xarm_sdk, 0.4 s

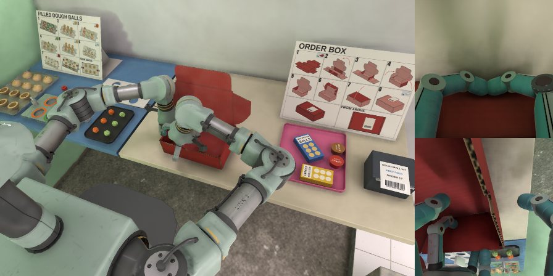R 481 13 862, 12 38 -92, -71 68 19, 100, tips 0 -55 147, 47 27 146, -55 34 146. L 562 79 814, 1 0 -100, 88 48 1, 7, tips 0 11 128, 6 1 128, -14 -9 128. Base. Camera -16 -370 1593, 58 30 -76, 37 -92 -8
right.set_servo_cartesian([481.2, 12.7, 861.5, 168.1, 20.7, -138.2])
right.set_gripper_position(600)
right.move_thumb(0.0, -55.1, 146.6)
right.move_index(47.2, 27.5, 146.5)
right.move_middle(-55.3, 33.7, 145.6)
left.set_servo_cartesian([561.9, 79.5, 813.6, 179.3, 0.5, 118.4])
left.set_gripper_position(39)
left.move_thumb(0.0, 11.2, 128.1)
left.move_index(5.6, 1.3, 128.0)
left.move_middle(-13.8, -9.5, 127.8)
base.move(0.0, 0.0, 0.0)

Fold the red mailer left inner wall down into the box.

right.set_servo_cartesian([482.7, 8.4, 835.9, 169.7, 17.2, -138.1])
right.set_gripper_position(521)
right.move_index(47.5, 27.1, 146.4)
right.move_middle(-28.7, 12.8, 145.4)
left.set_servo_cartesian([560.3, 79.0, 804.4, 179.9, 0.2, 118.2])
left.set_gripper_position(0)
left.move_thumb(0.0, 0.7, 121.7)
left.move_index(-10.9, 6.6, 114.7)
left.move_middle(1.5, 1.6, 116.9)
base.move(0.1, 0.1, 0.0)
